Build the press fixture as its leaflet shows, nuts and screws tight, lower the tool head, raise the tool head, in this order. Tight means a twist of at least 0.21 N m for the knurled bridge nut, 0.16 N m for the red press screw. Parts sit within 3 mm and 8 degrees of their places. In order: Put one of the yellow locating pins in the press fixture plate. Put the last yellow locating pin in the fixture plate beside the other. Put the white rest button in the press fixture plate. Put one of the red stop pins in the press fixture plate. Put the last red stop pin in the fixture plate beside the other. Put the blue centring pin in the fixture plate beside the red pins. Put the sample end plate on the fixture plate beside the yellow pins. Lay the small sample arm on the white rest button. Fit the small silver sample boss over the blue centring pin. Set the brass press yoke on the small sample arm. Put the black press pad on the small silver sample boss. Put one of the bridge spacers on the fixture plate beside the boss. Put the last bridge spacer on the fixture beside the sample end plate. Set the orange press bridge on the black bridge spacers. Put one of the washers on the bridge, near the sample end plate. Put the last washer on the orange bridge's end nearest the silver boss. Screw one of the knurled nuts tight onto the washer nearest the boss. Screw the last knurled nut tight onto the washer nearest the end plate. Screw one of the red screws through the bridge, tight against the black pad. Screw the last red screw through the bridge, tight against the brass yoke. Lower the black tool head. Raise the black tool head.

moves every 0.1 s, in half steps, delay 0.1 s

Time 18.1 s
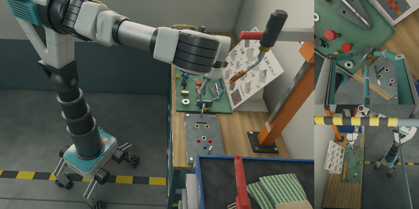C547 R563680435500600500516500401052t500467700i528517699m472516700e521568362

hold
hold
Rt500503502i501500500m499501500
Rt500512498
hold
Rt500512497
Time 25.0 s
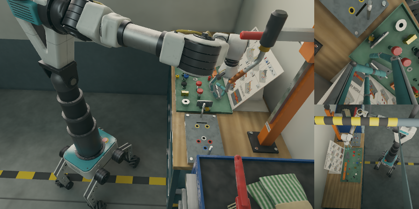C547 R581679438500600500462500592051t500553654i514509698m478514700e526575370

R515498504500398500500
R515498504499398498500
R516496501499398498500
R516496501500398500500
R514496502500398500500e508510516
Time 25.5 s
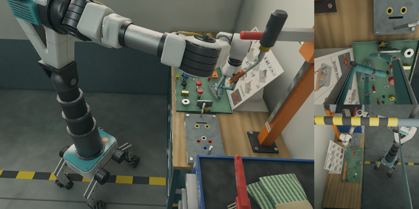C547 R585679438500600500410500544051t500553654i514509698m478514700e527578372

R515496504500398500500e508508516
R515498504500398500500
R516506501500398500500
R514520502500400500500
R512544501500416500500
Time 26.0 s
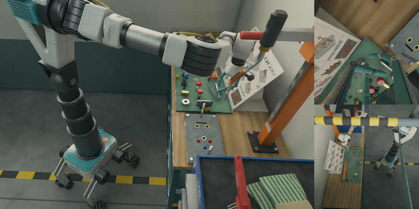C547 R589680439499600500404499473051t500553654i514509698m478514700e528580375

R507560501499436498500
R504562500499460498500
R500552500
R497532499
hold
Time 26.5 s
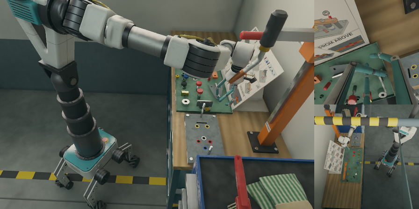C547 R591692439500600499420499440051t500553654i514509698m478514700e529585379

R497502499502500499500
hold
R497496499
hold
hold
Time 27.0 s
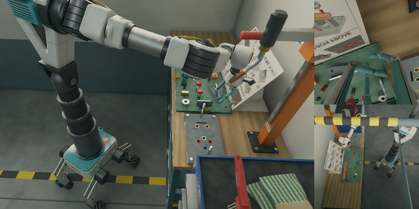C547 R591693439500600500420500440051t500553654i514509698m478514700e529585379

R497500499
R497506499
R497508499
R497506499
R497502499
hold
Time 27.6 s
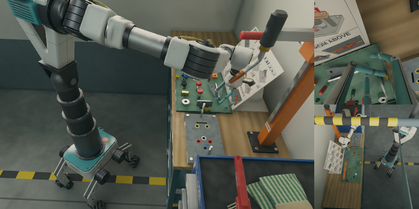C547 R591695439500600500420500440051t500553654i514509698m478514700e529585380

hold
hold
Ri509505501m493503499
hold
Ri509505501
Ri508505501
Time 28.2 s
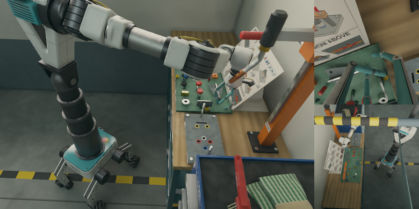C547 R591695439500600500420500440062t500553654i523513699m472517700e529585380

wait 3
Ri501500500
hold
hold
R497482499
R497466499
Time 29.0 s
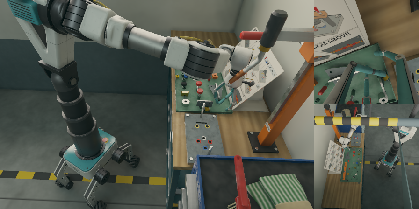C547 R591694439500600500420500440067t500553654i529517700m471517700e529585380

R497456499
R496458500
R496470500
hold
hold
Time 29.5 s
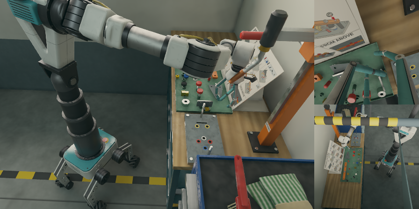C547 R591688439500600500420500440067t500553654i529517700m471517700e528583378

hold
hold
R497480499t500442541i491495500m508495500
R495462498500504500500t500431543i496498500m504498500
R480444494503522496500t500429533i503501500m497501500
R462438489506546495500t500454509i511507500m489506500
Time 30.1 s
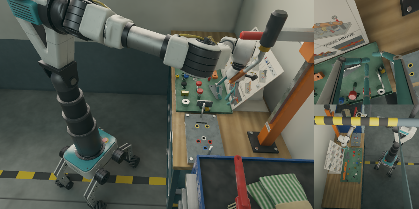C547 R590683439500600500418500443036t500486697i525515700m475515700e528580376

R444448485510568493500i510506500
R433462481513582494500
R426474480513588494500
R424480481513590494500e466452443
R424488481514592493500e464454446
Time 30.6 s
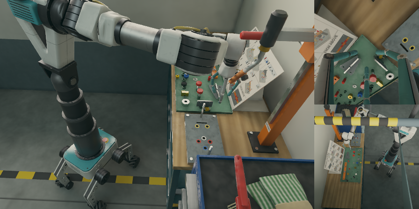C547 R578676436508600505400508494067t500460700i535520700m466520699e522568363

R427498482515590495500
R434524483514580496500
R447546487510564498500
R465554492505540497500
R482548495504520498500
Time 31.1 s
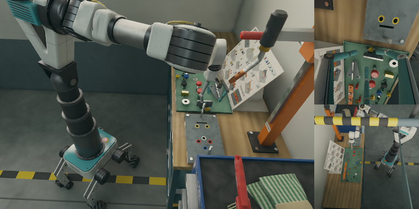C547 R567681433515599508411510545067t500460700i535520700m466520699e517563357

R490528498502508499500
hold
R497502499
hold
hold
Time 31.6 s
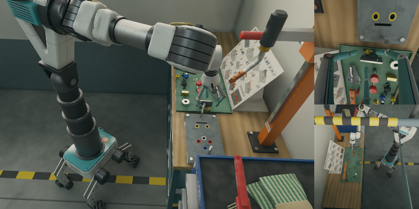C547 R566685433515598508413510548067t500460700i535520700m466520699e518564358

hold
R496510502
R496524502
R501532502
R509530500
R518518500502500499500
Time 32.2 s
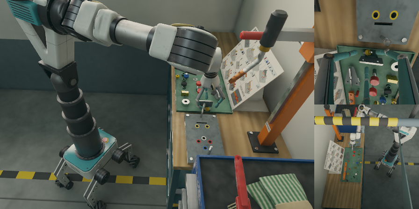C547 R567689433515599508413510548067t500460700i535520700m466520699e519566360

R524508500
R530500499
R533498500
R535496499
R535498499
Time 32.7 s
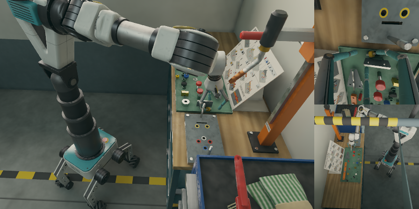C547 R573691433515598509413509548069t500460700i536522700m466520699e521568361

R532498498
R533496500
R531496501
R533496500
R532496498
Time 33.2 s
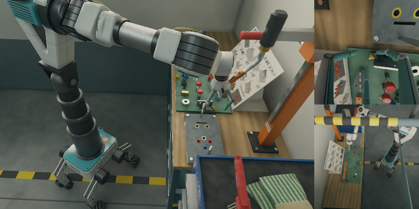C547 R580691433515598509413509548068t500460700i536521700m466520699e522571364

R533496500
R530498503
R525498510
R518498514
R510496517
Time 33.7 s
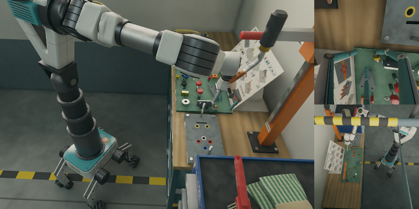C547 R587691434515598509413509548068t500460700i535521700m466520699e524573366

R503498516
R501496517
R501494515
R499490516
R497474512
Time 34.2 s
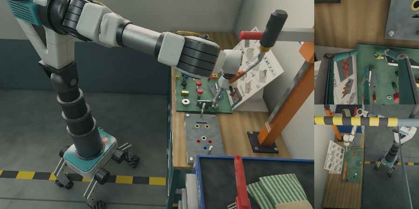C547 R589691437515598508413509548068t500460700i535521700m466520699e525575368

R494460507
R492450502
R491454500
R493468499
hold
